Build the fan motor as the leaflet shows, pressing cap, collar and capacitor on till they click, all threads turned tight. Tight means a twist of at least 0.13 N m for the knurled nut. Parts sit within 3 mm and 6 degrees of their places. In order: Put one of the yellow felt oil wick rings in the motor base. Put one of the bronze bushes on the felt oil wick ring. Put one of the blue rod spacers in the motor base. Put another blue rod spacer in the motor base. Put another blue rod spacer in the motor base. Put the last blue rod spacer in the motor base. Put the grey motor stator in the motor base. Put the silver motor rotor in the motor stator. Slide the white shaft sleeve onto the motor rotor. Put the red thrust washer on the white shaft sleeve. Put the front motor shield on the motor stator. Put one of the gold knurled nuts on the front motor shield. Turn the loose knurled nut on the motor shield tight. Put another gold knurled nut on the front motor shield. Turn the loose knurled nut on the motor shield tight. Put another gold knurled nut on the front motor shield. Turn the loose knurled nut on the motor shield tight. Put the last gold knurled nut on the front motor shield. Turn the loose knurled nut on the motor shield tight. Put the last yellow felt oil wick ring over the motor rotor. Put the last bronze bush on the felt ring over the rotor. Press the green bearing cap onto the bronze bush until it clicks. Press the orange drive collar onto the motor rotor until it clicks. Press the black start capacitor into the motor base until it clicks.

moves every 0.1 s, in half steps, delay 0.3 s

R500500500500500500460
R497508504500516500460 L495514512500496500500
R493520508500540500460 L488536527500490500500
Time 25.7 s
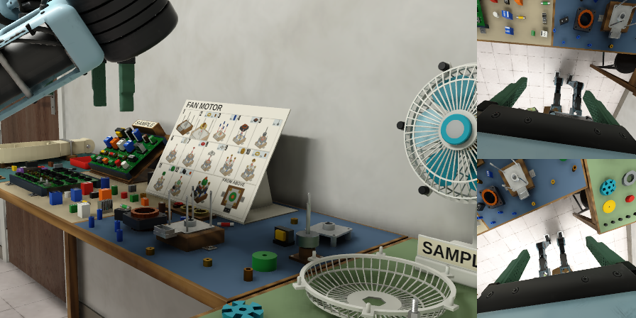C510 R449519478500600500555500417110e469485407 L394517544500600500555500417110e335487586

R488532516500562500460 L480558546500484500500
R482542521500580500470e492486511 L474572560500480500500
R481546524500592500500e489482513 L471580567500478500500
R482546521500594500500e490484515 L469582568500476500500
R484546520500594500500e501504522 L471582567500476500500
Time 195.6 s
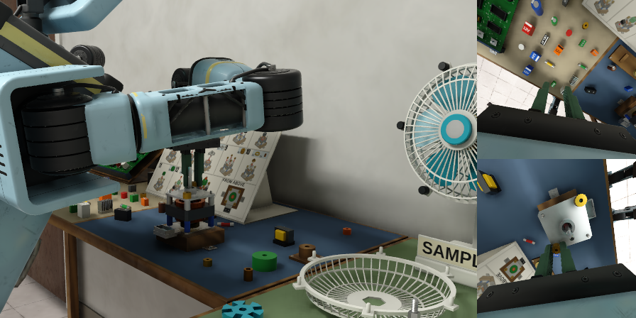C510 R476566544500600500411500453015e514514477 L404553600500600500588500453029e330517610

R499502498500618500500e497484499 Le500502500
R499502498500616500500
R499502498500616500500
R499502498500616500500
R499502498500616500500
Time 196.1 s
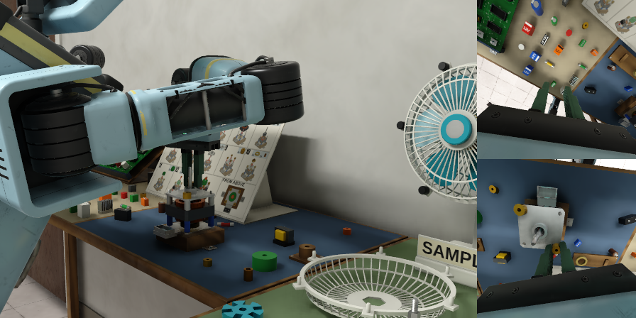C510 R476566544500600500418500558015e514511477 L404553600500600500588500453029e330517610

R499502498500616500500e496482500
R499502498500618500500
R499502498500618500500
R499502498501608502510
R499502498501568502507
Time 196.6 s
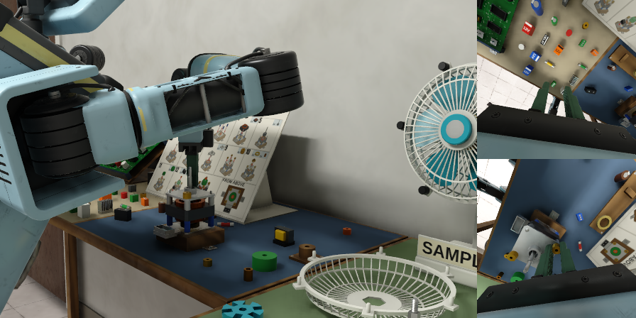C510 R476566544500600500513500599015e513507476 L404553600500600500588500453029e331517610

hold
R500500500500504500500
hold
hold
R500498500500450500500
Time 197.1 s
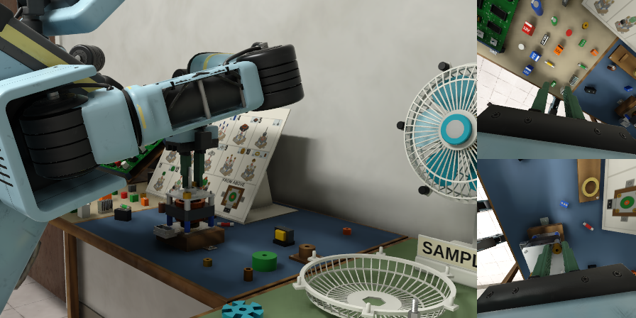C510 R476567544500600500570500572022e513505476 L404553600500600500588500453029e331517610

R500498500500400500500e501506502
R501500502500382500500
R501500502500382500500
R500500500499382498500
R500498500499380498500
R498500501500380500500
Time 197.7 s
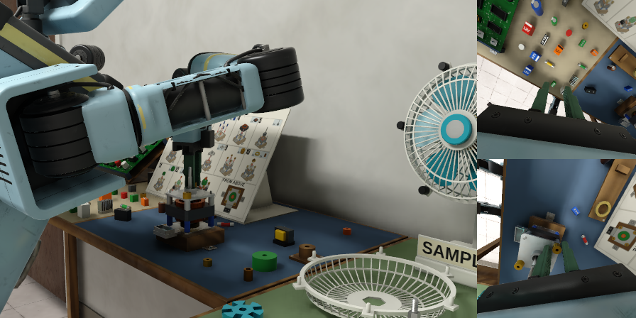C510 R476566544500600500519500598022e513507476 L404553600500600500588500453029e331517610

R500500500500382500500
R502500499500382500500e502508499
R500500500500382500500
R500498500500380500500
R500498500500380500500
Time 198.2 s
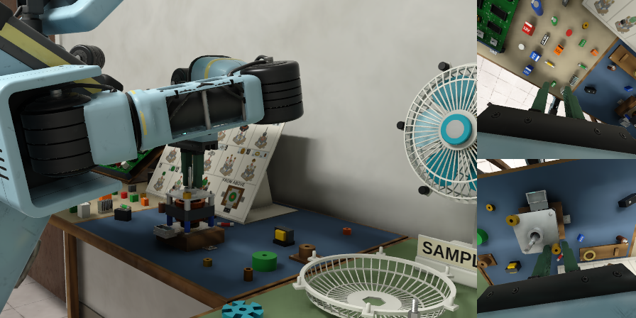C510 R476566544500600500420500560022e514511477 L404553600500600500588500453029e330517610

R500500500500382500500e502508499
R500500500500382500500
R500500500500380500500
R500500500500380500500
R500500500500382500500e499506503
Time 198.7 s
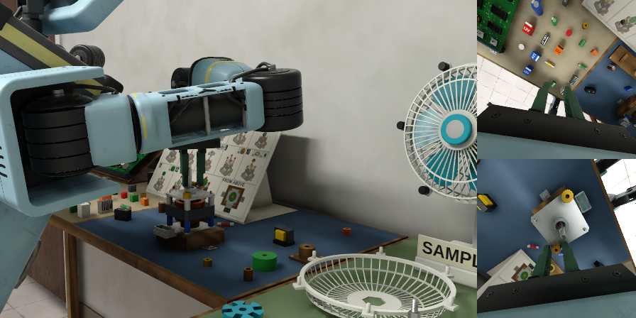C510 R476566544500600500411500455022e514514477 L404553600500600500588500453029e330517610

R500500500499382498500
R500498500499382498500
R500500500500380500500
R500500500498380501500e500502500
R500500500498382501500
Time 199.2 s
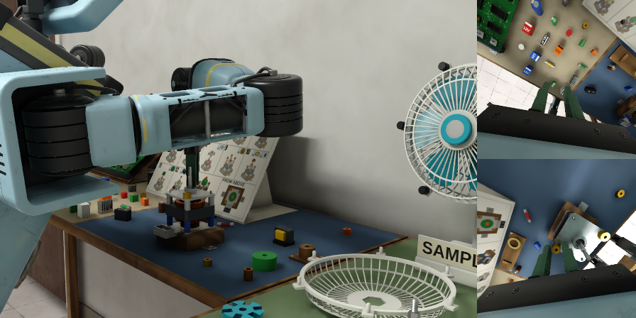C510 R476566544500600500501500400022e515516477 L404553600500600500588500453029e331517610

R500498500500382500500
R500500500500382500500
R500500500500382500500
R500500500500388500478
R500500500500430500500
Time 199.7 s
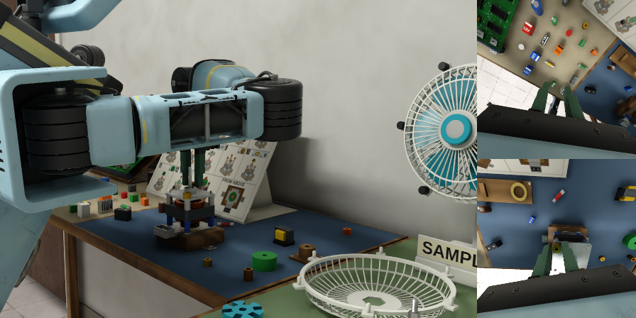C510 R476566544500600500590500457022e515518477 L404553600500600500588500453029e330517610

R500500500500474500500
hold
hold
hold
R500500500500550500500e500492500
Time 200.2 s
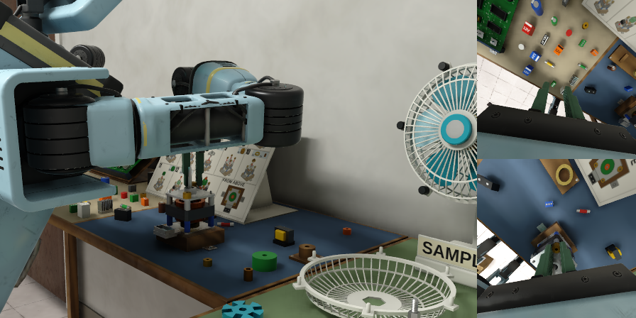C510 R476566544500600500595500531015e515520478 L404553600500600500588500453029e330517610

R500500500500600500500
R500500500500618500500
R500500500500618500500
R500500500500620500500e498488501
R500500500500620500500
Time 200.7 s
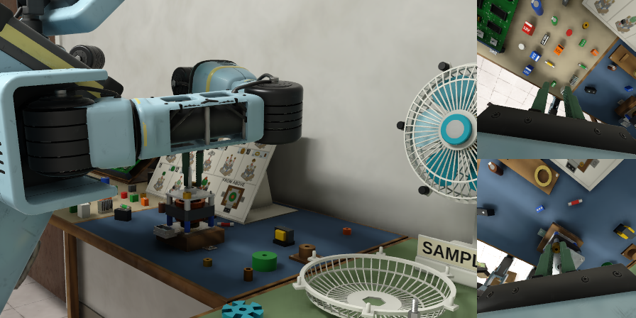C510 R476566544500600500599500485015e515519477 L404553600500600500588500453029e331517610

R500500500500618500500
R500500500500618500500
R500500500500620500500
R500500500500620500500e499484498
R500500500500618500500
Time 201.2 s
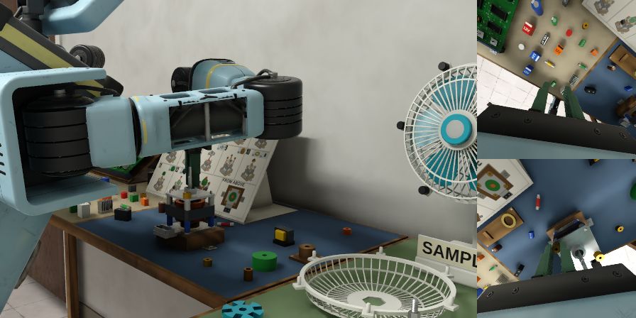C510 R476566544500600500530500405015e515517477 L404553600500600500588500453029e331517610

R499500498500618500500
R499500498500620500500
R499500498500620500500
R499500498500618500500
R499500498500618500500e500486500
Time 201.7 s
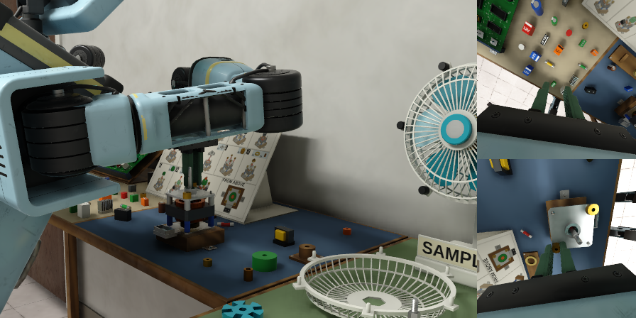C510 R476566544500600500427500431015e514514477 L404553600500600500588500453029e331517610

R499500498500618500500
R499500498500618500500
R499500498500620500500
R499500498500620500500e497484499
R499500498500618500500
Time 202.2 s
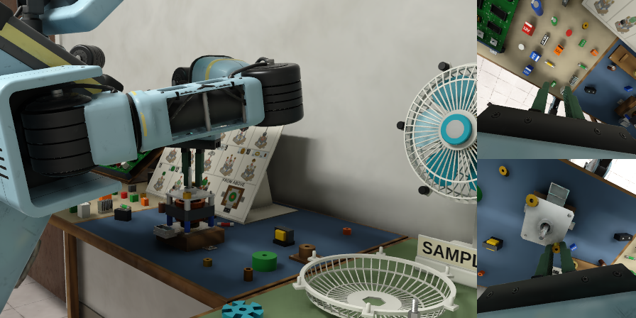C510 R476566544500600500406500535015e514512477 L404553600500600500588500453029e331517610

R499500498500618500500
R499500498500618500500
R497500499500620500500e494478501
R497500499500620500500
R497500499500610500510
